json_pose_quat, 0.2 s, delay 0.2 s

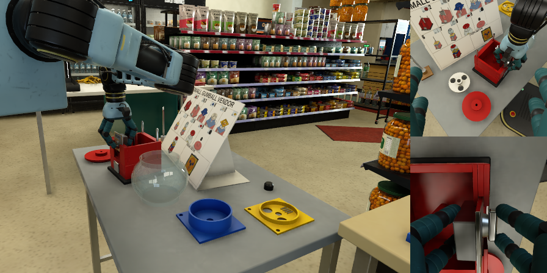R 347 95 121, 1 -3 -100, -99 17 -1, 34, tips 19 -25 131, 19 25 130, -19 25 131, -19 -25 131. L 345 332 388, 38 -67 -63, -87 -49 0, 112, tips 19 66 131, 19 -66 131, -19 -66 131, -19 66 131. Base. Camera -136 -734 432, 70 65 -30, 69 -72 3
{"right": {"position": [0.347, 0.095, 0.121], "rotation": [0.004, 0.645, -0.764, 0.013], "gripper": 0.034, "thumb": [0.019, -0.025, 0.131], "index": [0.019, 0.025, 0.130], "middle": [-0.019, 0.025, 0.131], "ring": [-0.019, -0.025, 0.131]}, "left": {"position": [0.345, 0.332, 0.388], "rotation": [0.215, 0.780, -0.458, 0.370], "gripper": 0.112, "thumb": [0.019, 0.066, 0.131], "index": [0.019, -0.066, 0.131], "middle": [-0.019, -0.066, 0.131], "ring": [-0.019, 0.066, 0.131]}, "base": [0.000, 0.000, 0.000]}

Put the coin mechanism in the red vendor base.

{"right": {"position": [0.346, 0.095, 0.115], "rotation": [0.005, 0.645, -0.764, 0.010], "gripper": 0.019, "thumb": [0.019, -0.009, 0.126], "index": [0.019, -0.003, 0.119], "middle": [-0.019, -0.001, 0.121], "ring": [-0.019, -0.001, 0.122]}}
